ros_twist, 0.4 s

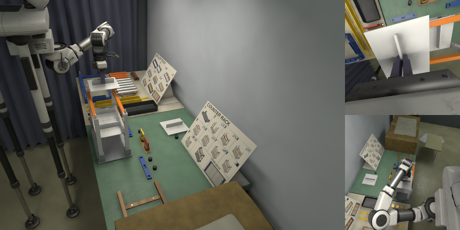R 458 -227 346, 1 0 -100, 1 -100 0, 5. Base. Camera 320 -1447 908, 36 76 -55, 92 -39 6

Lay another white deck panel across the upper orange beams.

twist: {linear: {x: -0.026, y: -0.063, z: -0.060}, angular: {x: 0.00, y: 0.00, z: 0.00}}
gripper: {position: 0.000}
cmd_vel: {linear: {x: 0.000, y: 0.000}, angular: {z: 0.000}}
